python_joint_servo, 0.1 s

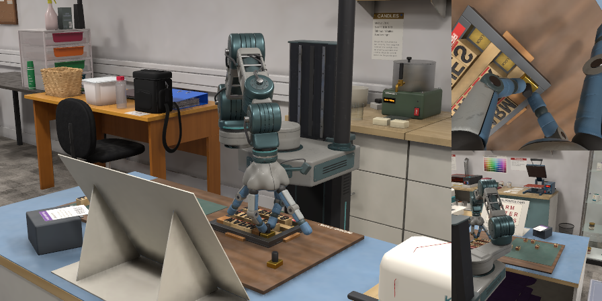R joints 15 -64 42 83 -3 54 52, 511 316 58, -2 3 -100, 100 0 -2, 12, tips 0 -15 158, 119 0 143, 0 16 158, -116 0 145. Torso joints 572. Base. Camera 1594 1189 585, -71 -66 -24, -68 73 -1
arm.servo_j([0.258, -1.119, 0.739, 1.442, -0.058, 0.948, 0.910])
arm.gripper.move(0.012)
arm.move_thumb(0.000, -0.015, 0.158)
arm.move_index(0.119, 0.000, 0.143)
arm.move_middle(0.000, 0.016, 0.158)
arm.move_ring(-0.116, 0.000, 0.145)
torso.move(0.572)
base.move(0.000, 0.000, 0.000)

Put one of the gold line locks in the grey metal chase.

arm.servo_j([0.280, -1.188, 0.715, 1.500, 0.025, 0.875, 0.889])
arm.gripper.move(0.000)
arm.move_thumb(0.000, -0.013, 0.157)
arm.move_middle(0.000, 0.012, 0.156)
